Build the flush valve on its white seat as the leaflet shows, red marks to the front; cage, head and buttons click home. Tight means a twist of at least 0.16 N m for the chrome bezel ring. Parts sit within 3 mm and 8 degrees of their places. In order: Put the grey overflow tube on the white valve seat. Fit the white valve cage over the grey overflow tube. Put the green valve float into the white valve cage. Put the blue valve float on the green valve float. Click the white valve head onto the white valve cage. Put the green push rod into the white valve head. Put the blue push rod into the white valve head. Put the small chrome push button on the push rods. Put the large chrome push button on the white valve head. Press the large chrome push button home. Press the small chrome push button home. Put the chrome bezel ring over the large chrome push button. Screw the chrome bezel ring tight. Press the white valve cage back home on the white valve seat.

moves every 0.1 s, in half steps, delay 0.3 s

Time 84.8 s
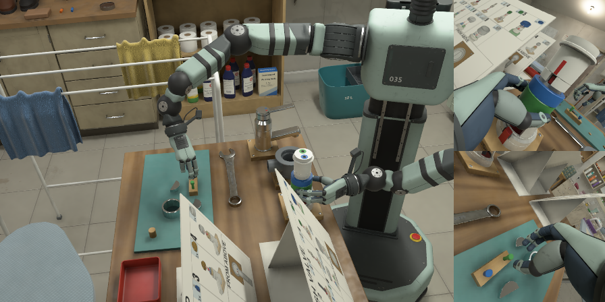C539 R461714496500600500535500406028t512519605i520560606m505559605r492534555e500640556 L542716476409508541541501591052t516492605i520427607m506428605r491463547e648679462

R500522500t500503500i500498500m500498500
R499538498t500507500i500494500m500495500
R499546498m500495500
R500542500t500506500i500494500m500495500
R500530500t500506500i500494500m500495500
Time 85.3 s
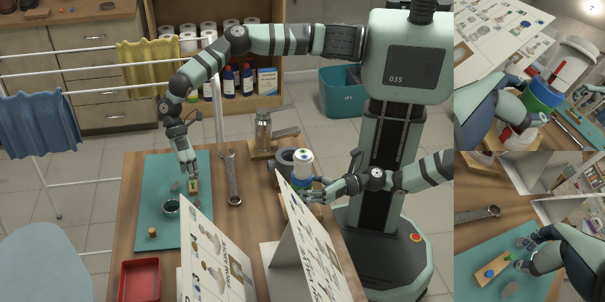C539 R461716496500600500535500406027t512519605i520559605m505559605r492534555e500641556 L542716476409508541541502591052t516492605i520427607m506428605r491463547e648679462

R500514500t500506500i500494500m500495500
Rt500506500i500494500m500495500
Ri500494500m500495500
Rt500501499i500499499m500495500
